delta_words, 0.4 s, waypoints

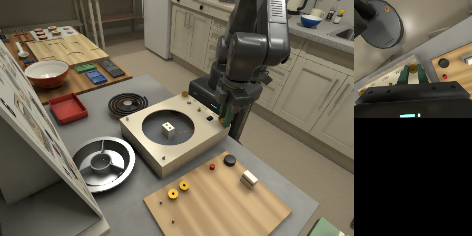R 178 410 486, 0 100 0, 25 0 -97, 22. Base. Camera 1345, 5 65 76, 100 -8 0

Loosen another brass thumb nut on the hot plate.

R down 1 ccw 52 close 22 B500500500
